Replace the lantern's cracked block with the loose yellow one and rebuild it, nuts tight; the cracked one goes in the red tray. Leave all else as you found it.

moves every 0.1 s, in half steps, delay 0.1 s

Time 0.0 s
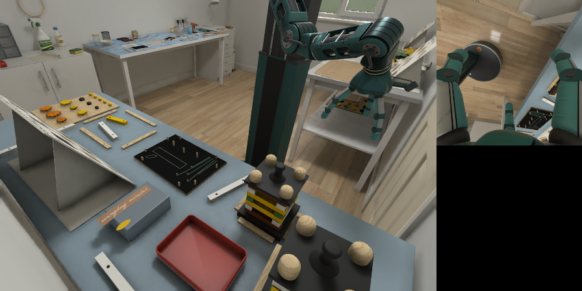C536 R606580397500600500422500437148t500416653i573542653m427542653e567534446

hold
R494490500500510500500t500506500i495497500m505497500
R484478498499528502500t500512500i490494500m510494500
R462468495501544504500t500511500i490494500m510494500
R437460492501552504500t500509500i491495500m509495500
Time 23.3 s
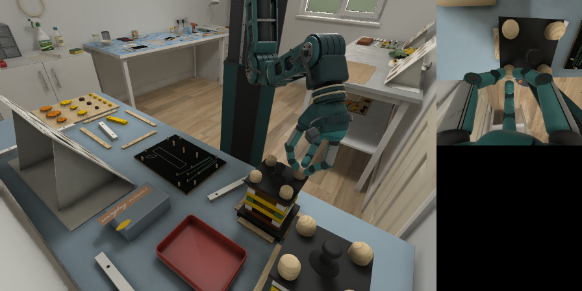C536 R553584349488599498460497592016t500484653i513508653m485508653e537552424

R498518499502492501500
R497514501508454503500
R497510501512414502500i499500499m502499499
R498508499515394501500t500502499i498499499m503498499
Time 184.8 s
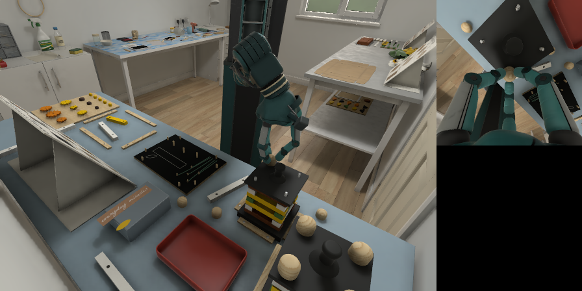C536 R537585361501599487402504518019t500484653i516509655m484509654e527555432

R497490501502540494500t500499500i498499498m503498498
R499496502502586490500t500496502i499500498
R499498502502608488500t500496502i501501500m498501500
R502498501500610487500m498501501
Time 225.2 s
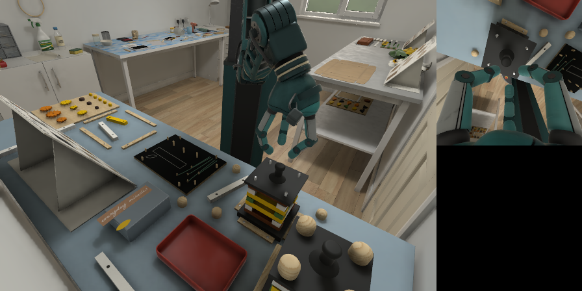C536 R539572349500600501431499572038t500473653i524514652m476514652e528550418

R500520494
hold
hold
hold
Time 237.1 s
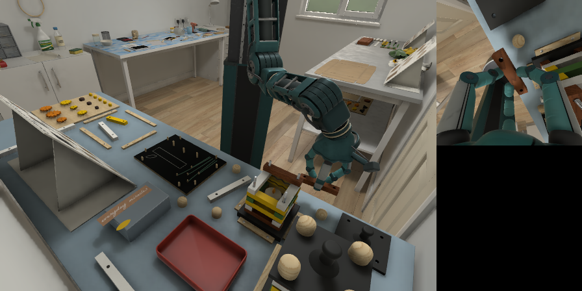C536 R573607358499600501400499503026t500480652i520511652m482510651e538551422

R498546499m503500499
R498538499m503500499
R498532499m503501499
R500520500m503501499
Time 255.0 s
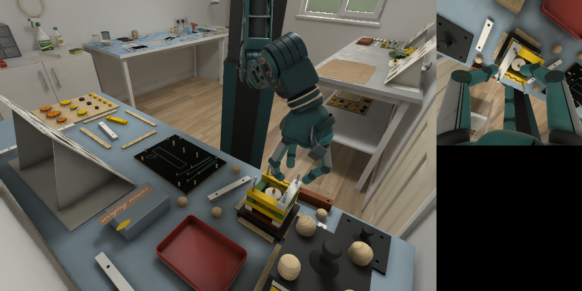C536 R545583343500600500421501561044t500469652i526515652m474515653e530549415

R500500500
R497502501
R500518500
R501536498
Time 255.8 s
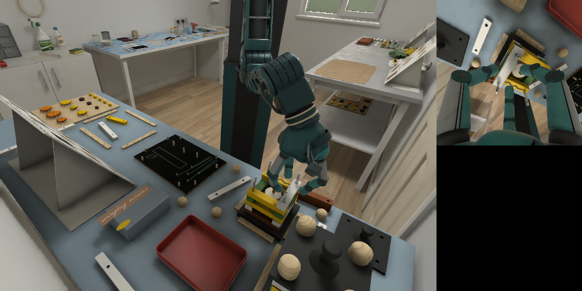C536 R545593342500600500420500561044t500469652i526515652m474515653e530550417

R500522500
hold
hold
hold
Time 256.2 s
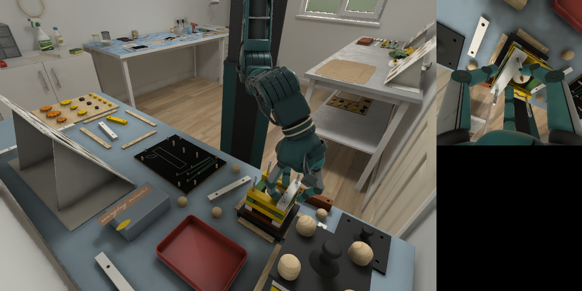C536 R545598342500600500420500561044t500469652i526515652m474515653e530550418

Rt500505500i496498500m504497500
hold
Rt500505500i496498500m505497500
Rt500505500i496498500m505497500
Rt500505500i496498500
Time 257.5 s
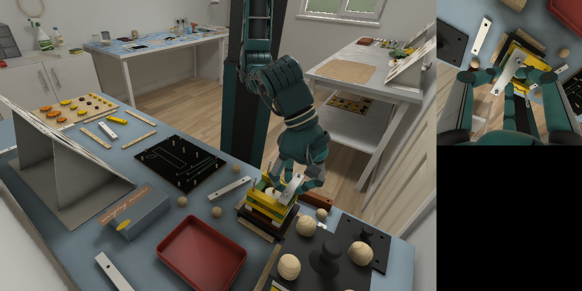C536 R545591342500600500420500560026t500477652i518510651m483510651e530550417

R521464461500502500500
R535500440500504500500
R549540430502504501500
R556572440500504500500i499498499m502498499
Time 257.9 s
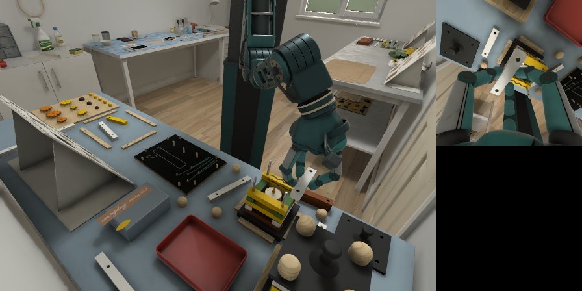C536 R548583337500600499421500561026t500477652i518510651m483510652e532545409

R554592462498504499500
R543594488498504499500i499498499m502498499
R527584508i499498500m502497499
R512568513i500498500m501497499
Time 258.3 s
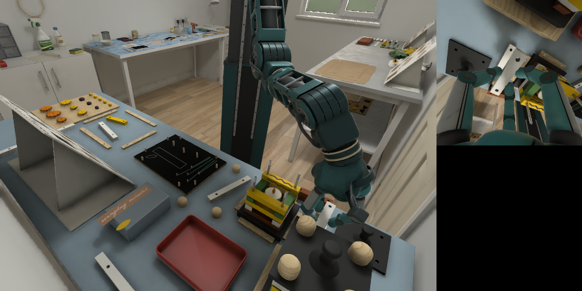C536 R560601326500600501423499564026t500477652i518510651m483510652e537540402

R503554510498502499500i500498500m501497499
R499542502t500505498i499498499m501497499
R500536500i499498499m501497499
R500526500i500498499m501497499
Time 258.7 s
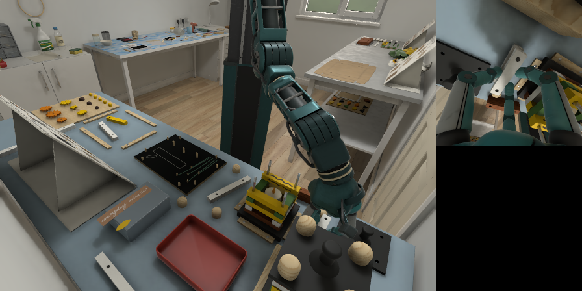C536 R562614328500600501424500565026t500477652i518510651m483510652e538540402

R500512500i500498499m501497499
Ri500498500m501497499
Ri500498500m501497499
Ri500498500m501497499
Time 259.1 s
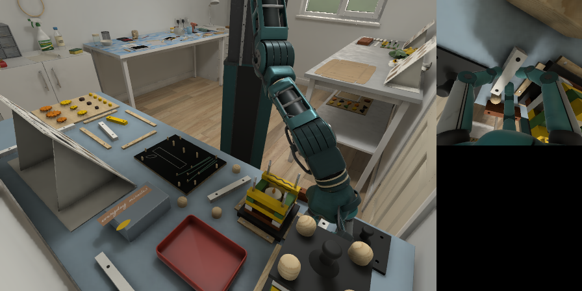C536 R562617328500600500424500565026t500477652i518510651m483510652e538539401

Rt500502499i500499500m500499500
Rt500499500
Ri501500500m499501500
Rt500499500i502501500m498501500
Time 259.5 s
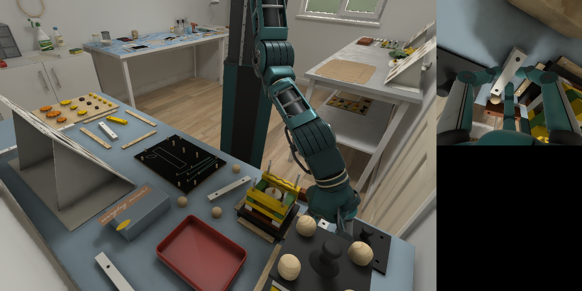C536 R562617328500600500424500565027t500476653i518510651m483510652e538539401

Rt500498500i503502500m497501500
Rt500497500i503502500m497502500
Rt500494499i506504500m493504500
Rt500495500i506503501
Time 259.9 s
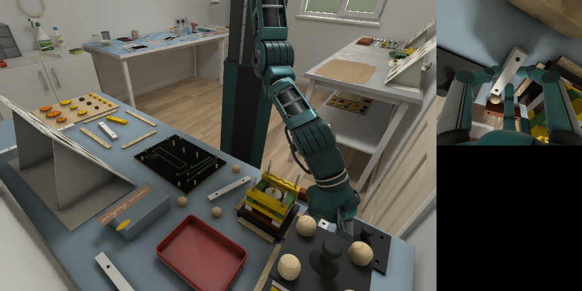C536 R562617328500600500424500565033t500473653i521512651m480512652e538539401

Rm495503501
Rm497502501
hold
Ri501501500
R500486500
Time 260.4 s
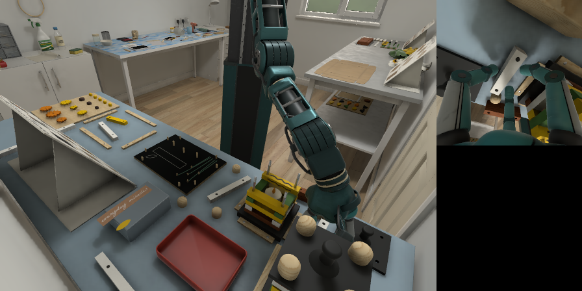C536 R562617328500600500424500565044t500469653i526515652m474515653e538539401

R500460500
R496432499500506500500
R490412498500516500500
R478400509500524500500
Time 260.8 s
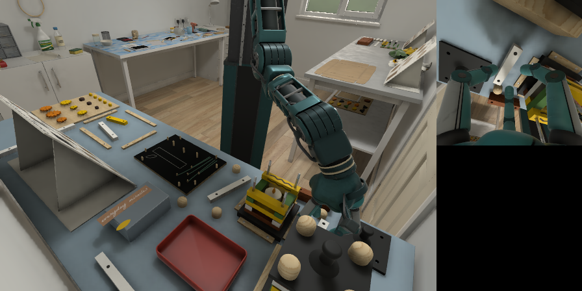C536 R561607328500600500426500567045t500469653i527515652m473515653e538541404

R463392525500528500500
R455398548502530501500
R450410567502530501500
R450434584502530501500
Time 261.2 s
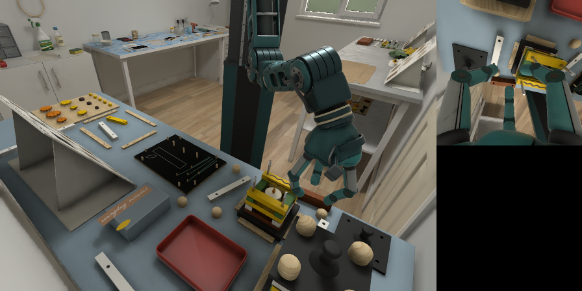C536 R554584335500600499441501581045t500469653i527516652m473515653e535546411

R450464597504530501500
R462502582504526501500
R478536548502518501500
R492542516502510501500
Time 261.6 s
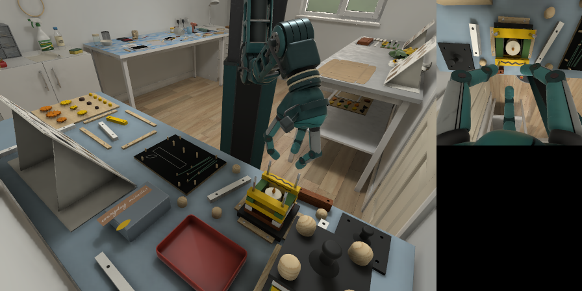C536 R544579352500600499459501591045t500469653i527516652m473515653e532553425

R497524501
R501508498
hold
hold
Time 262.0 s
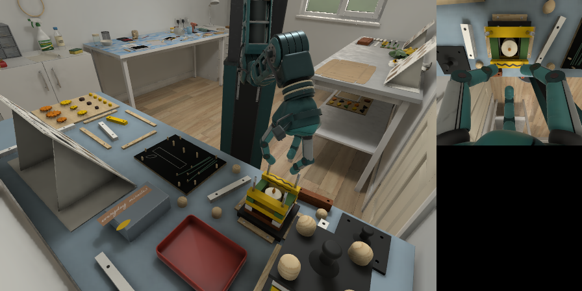C536 R544584353500600500462500592045t500469653i527516652m473515653e531554429

R499516502
R497534501
R497542501
R500542500
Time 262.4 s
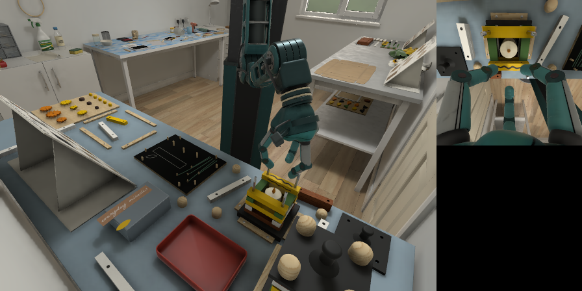C536 R543588353500600500462500592045t500469653i527516652m473515653e531555431

R500544500
R500542500
R500538500
R500534500
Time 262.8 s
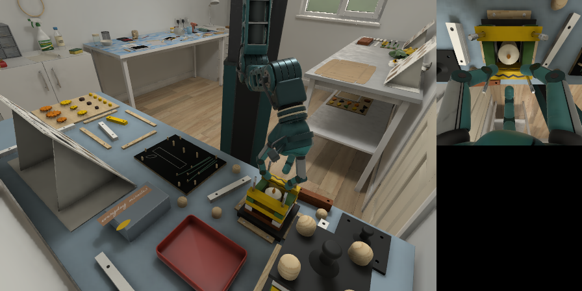C536 R543598353500600500462500592045t500469653i527516652m473515653e531555433

R500522500
hold
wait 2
Rt500505500i496497500m505497500
Ri492495500
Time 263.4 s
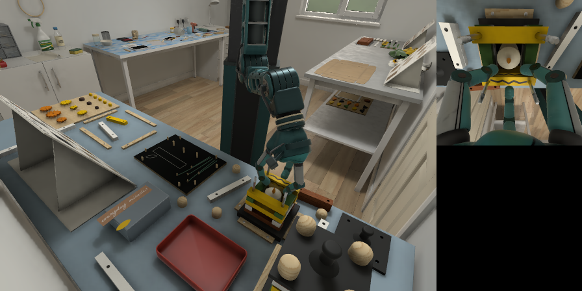C536 R544602353500600500462500592045t500469653i527516652m473515653e531556434

Rt500505500i496498500
Rt500505500i496498500m505497500
Rt500501500i499500500m501499500
Rt500504498i494497498m505497498
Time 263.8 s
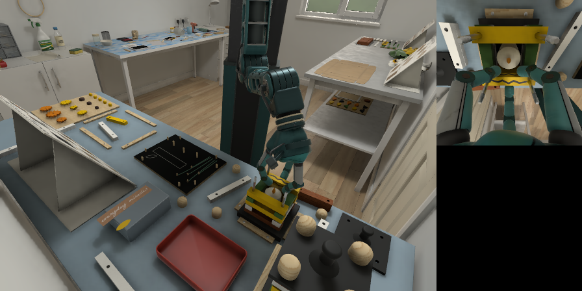C536 R544601353500600500462500592034t500474653i521512652m478513653e531556435

Rt500504498i493496497m506497497
Ri494496498
R500486500
R500464500
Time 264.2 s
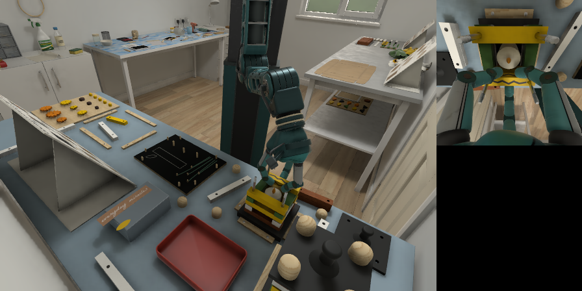C536 R543601353500600500462500592027t500478651i518510651m480511652e531556435

R500446500
R500438500
R500436500
R500434500
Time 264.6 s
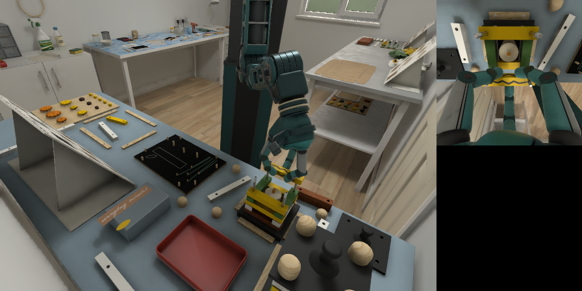C536 R543591353500600500462500592026t500478651i517510651m480511652e531555432

R483444488502504501500
R454460464502510501500
R429480444500514500500
R413498434500514500500
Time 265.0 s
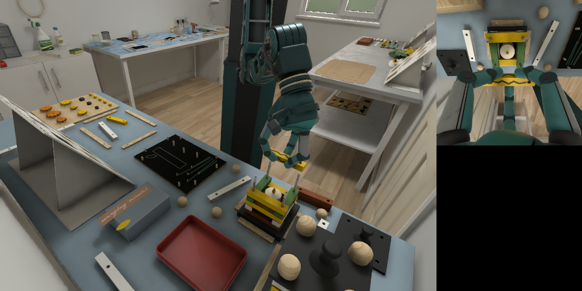C536 R539579350500600500465500594026t500478651i517510651m480511652e530553425

R408510430500514500500
R408518430500516500500
R409522433499516502500
R409524433499514502500
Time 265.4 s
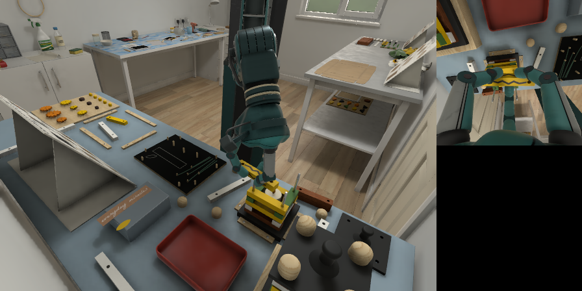C536 R520581335500600501476499597026t500478651i517510651m480511652e524547413

R413528434497514501500
R417534436497514501500
R432540448497514501500
R457542467497510501500
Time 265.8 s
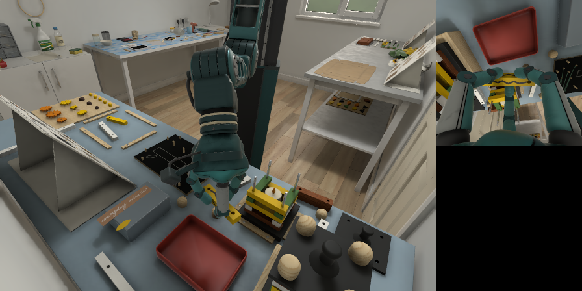C536 R501587321500600501486499599026t500478651i517510651m480511652e515538401

R478534484497506501500
hold
hold
hold
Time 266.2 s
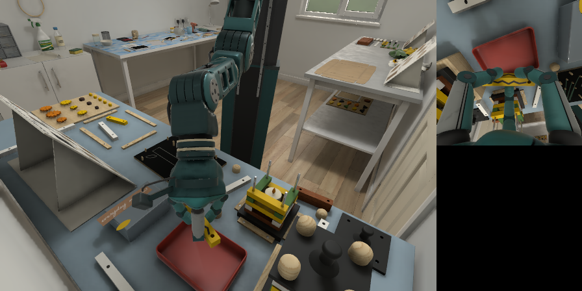C536 R494593316500600501492500600026t500478651i517510651m480511652e512534397

hold
R500502500
hold
R500502500
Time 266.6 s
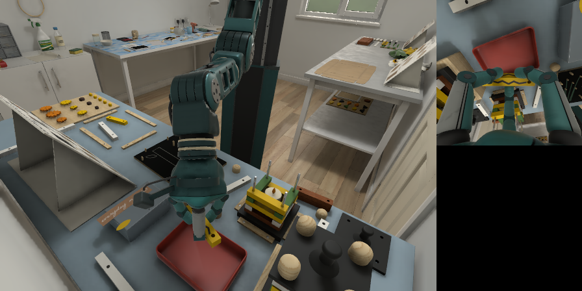C536 R494594316500600500492500600026t500478651i517510651m480511652e512534397

hold
R501500498
hold
hold
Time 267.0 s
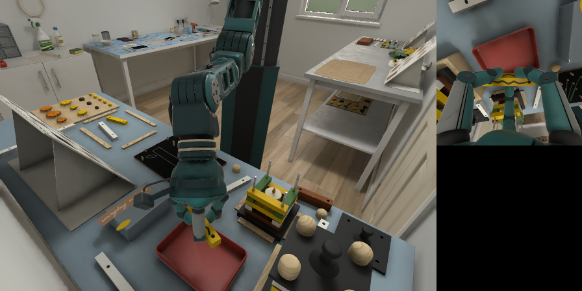C536 R494594316500600500492500600026t500478651i517510651m480511652e512534397

hold
R500510500e500510500
R499526502e500528500
R499538502e500540500
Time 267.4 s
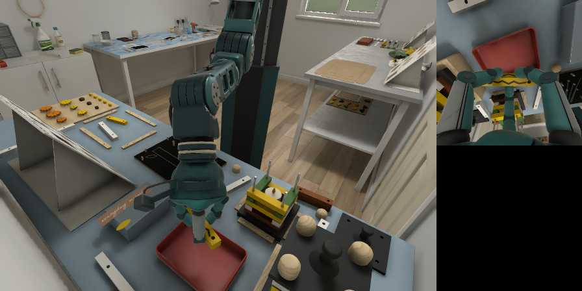C536 R495596316500600500492500600026t500478651i517510651m480511652e512535397

R500538500e500540500
R501528498e500530500
hold
hold
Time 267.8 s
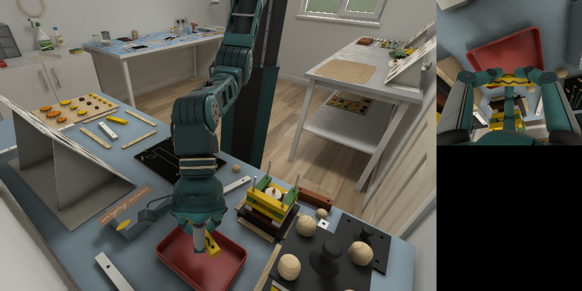C536 R495603316500600500492500600026t500478651i517510651m480511652e512543397

hold
hold
hold
R501518496
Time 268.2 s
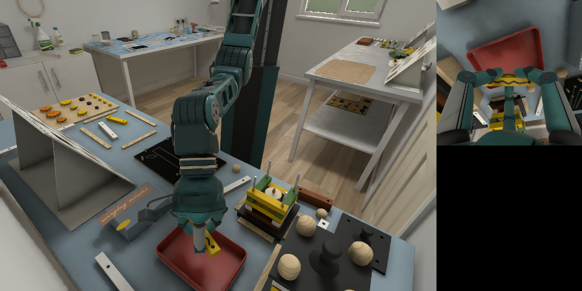C536 R495602316500600500492500600026t500478651i517510651m480511652e512543397

R503534492
R503540492
R501542496
R500542500
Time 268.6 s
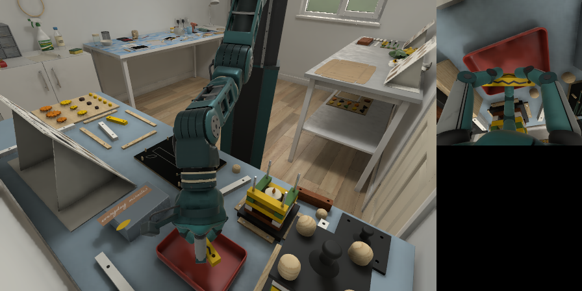C536 R495610315500600500492500600026t500478651i517510651m480511652e512541395

R500542500
R500538500
R498534499
R500520500
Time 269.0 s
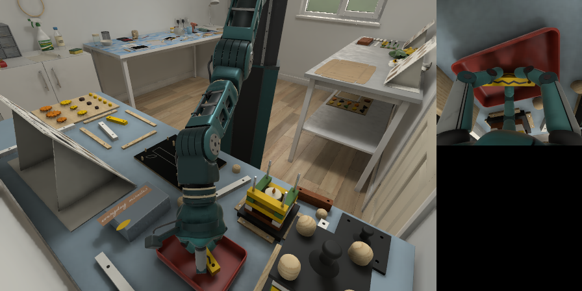C536 R495619315500600500492500600026t500478651i517510651m480511652e511538392

hold
R500500500
R500500500
hold
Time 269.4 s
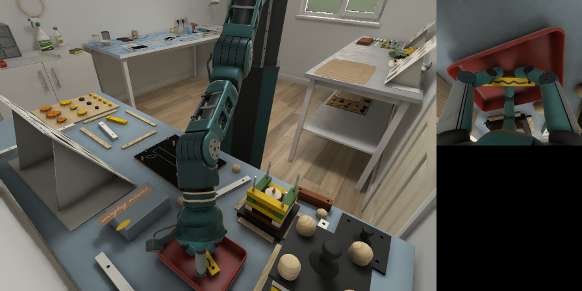C536 R495620315500600500492500600026t500478651i517510651m480511652e511536391

Rm505497498
Rt500499500i500500499m502499499
Rt500494501i506503501m497502500
Rt500491501i509505501m494504500
Rt500491501i510506501m493504500
